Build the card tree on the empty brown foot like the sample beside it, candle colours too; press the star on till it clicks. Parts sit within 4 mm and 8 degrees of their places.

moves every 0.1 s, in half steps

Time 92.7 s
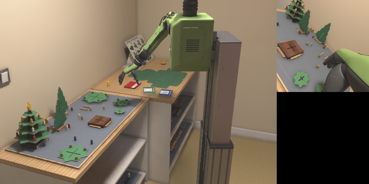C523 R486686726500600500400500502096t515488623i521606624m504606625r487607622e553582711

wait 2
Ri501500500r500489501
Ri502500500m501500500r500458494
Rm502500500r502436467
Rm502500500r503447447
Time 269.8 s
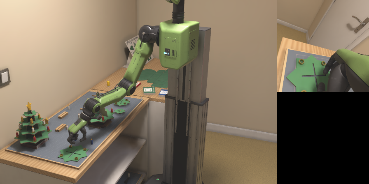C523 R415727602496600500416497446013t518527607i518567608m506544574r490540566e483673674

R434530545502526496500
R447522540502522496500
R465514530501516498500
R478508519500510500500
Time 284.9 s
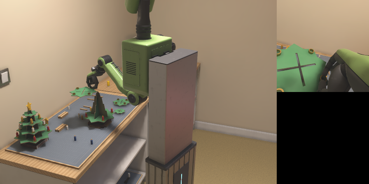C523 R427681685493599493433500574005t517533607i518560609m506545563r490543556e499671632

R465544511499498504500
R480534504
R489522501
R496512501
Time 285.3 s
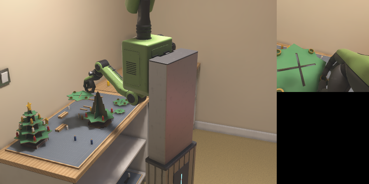C523 R424688686492599493432500574005t517533607i518560609m506545563r490543556e497670632

R498504499
hold
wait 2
R508490501500502500500
R520478504500506500500
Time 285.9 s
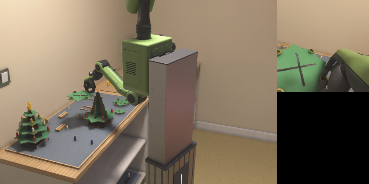C523 R424686686492599493433500574005t517533607i518560609m506545563r490543556e498670632

R541462510499514502500
R563454513497522501500
R589460513497530501500
R601474508497534501500
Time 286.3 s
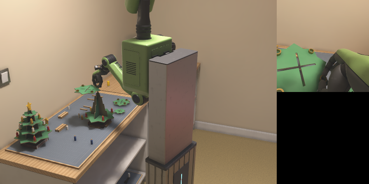C523 R439679688489599494447500585005t517533607i518560609m506545563r490543556e505672635

R592496503497532501500
R572514499499524502500
R547522497499516502500
R527518496
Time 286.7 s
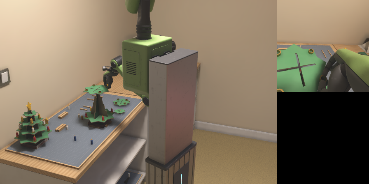C523 R452681688487599495461499592005t517533607i518560609m506545563r490543556e519675635

R511510499498504499500
hold
hold
hold
R499502497
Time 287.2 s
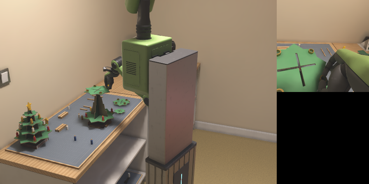C523 R453682688487599495462500592005t517533607i518560609m506545563r490543556e520675635

R499506497
R498512499
R500514500
hold
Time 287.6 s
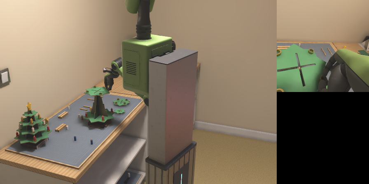C523 R453684688487599494462500592005t517533607i518560609m506545563r490543556e521675634

hold
hold
R498500499
hold
R498502499501500503500
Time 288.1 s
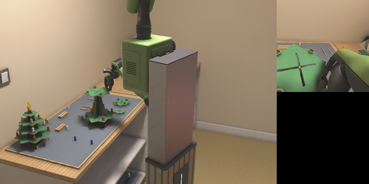C523 R453684688487599494462500592005t517533607i518560609m506545563r490543556e521676634

R498506499
R498510499
R498512499
R498510499
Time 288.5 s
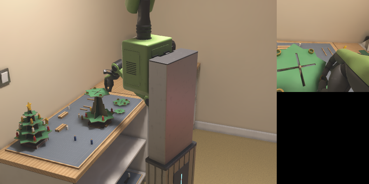C523 R452686688486599495462499592005t517533607i518560609m506545563r490543556e522676633

hold
hold
R501500498
R501498498
R501494498497500495500
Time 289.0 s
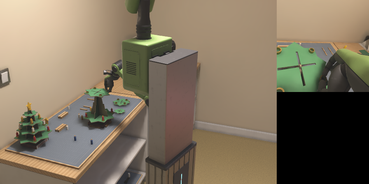C523 R452687688486599495462499592005t517533607i518560609m506545563r490543556e522676633

R500488500496498492500
R500490500
hold
hold
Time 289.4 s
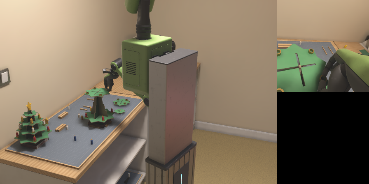C523 R453685688489599493461502592005t517533607i518560609m506545563r490543556e520675634

hold
hold
R498500499501502503500
R499502502503502505500
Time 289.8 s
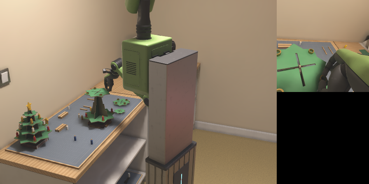C523 R453685688489599493461502592005t517533607i518560609m506545563r490543556e521675634

R500506500
R500508500
R498506499
hold
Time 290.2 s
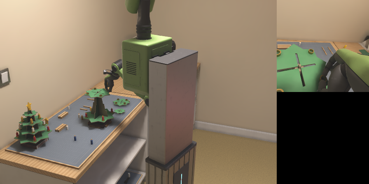C523 R453686688487599494462500592005t517533607i518560609m506545563r490543556e522676633

hold
hold
R501508498
R501518498499500502500
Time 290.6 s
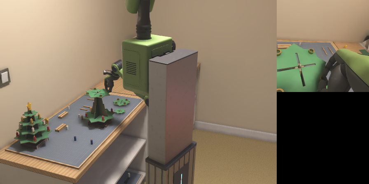C523 R453688688487599494461500592005t517533607i518560609m506545563r490543556e522676633

R501530498
R498534499
R498530499499500502500
R500520500
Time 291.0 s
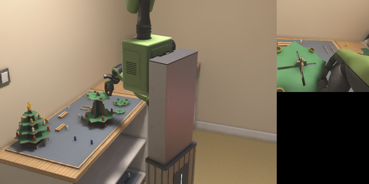C523 R452694688486599494462500592005t517533607i518560609m506545563r490543556e524677631

R501510498
hold
hold
hold
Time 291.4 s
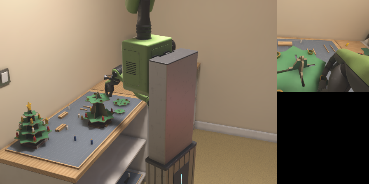C523 R453695688486599494462500592005t517533607i518560609m506545563r490543556e525677630

R500510500499500502500
R500522500501502504500
R500538500500502506500
R500544500502500507500
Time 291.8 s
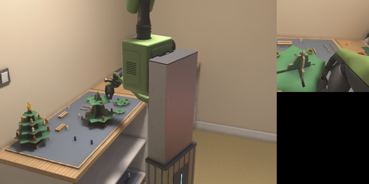C523 R452700688483598494463499593005t517533607i518560609m506545563r490543556e527678629

R501540498501500504500
R501526498
R500512500
hold
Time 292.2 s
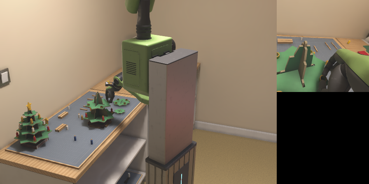C523 R453705688482598494463498593005t517533607i518560609m506545563r490543556e529678627

hold
hold
R498510499
R498520499497502501500
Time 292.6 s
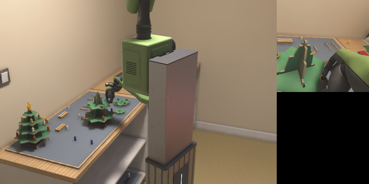C523 R452706688481598494463499593005t517533607i518560609m506545563r490543556e529678627

R501534498
R501540498497504503500
R501536498
R500522500
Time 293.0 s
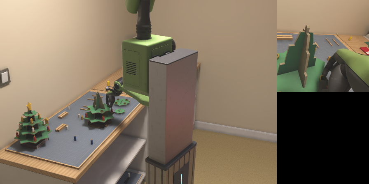C523 R453713688480598492465500594005t517533607i518560609m506545563r490543556e530679625

R500510500500500500500
hold
hold
hold
Rt502514492i503485491
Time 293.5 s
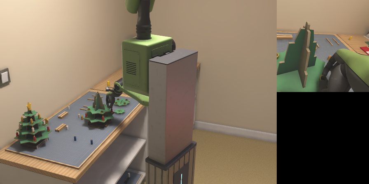C523 R453714688480598492465500594005t517533607i518560609m506545563r490543556e530679625

Rt499500500i500499500
Rt500498500i500501500
Rt500497500i500503500
Rt500496500i500504500
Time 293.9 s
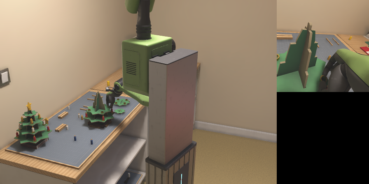C523 R453714688480598492465500593007t516531607i518561609m506545563r490543556e530679625

Rt500493500i500507499m500499503r500499502
Rt500496499m500498506r500499505
Ri500503499m500498507r500498508
Rt501501499m500499507r500498506
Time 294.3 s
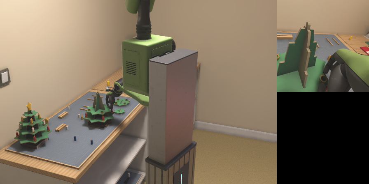C523 R453714688480598492465500593015t517526607i518568608m506543568r490541560e530679625

Rm500500505r500499505
R500494500
R500482500i499500500m500500502r500500502
R509472505501502498500t500501500i499499500
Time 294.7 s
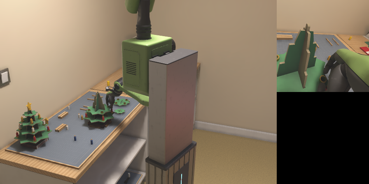C523 R453713688480598492465500594014t517527606i518567608m506543573r490540565e530679625

R525466513504504495500m500500501
R547476530505506491500
R566494549506510487500
R577506566506514483500
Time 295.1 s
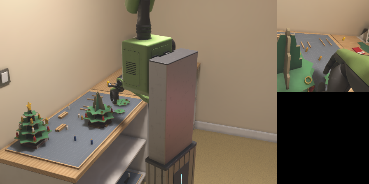C523 R461708694485599497469498595013t517527606i517567608m506543574r490540566e535677630

R583506572506516481500
R585498573508516482500
R584494570508516482500
R576490563508516484500
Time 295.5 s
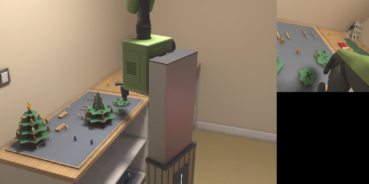C523 R479709709498600503480497598013t517527606i517567608m506543574r490540566e545672641

R564488553506514487500
R548490539505510491500
R532492525504506493500
R519494513
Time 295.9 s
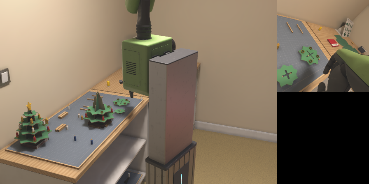C523 R489707718506600506487494599013t517527606i517567608m506543574r490540566e550668646

R509496505
hold
hold
hold
B500500496
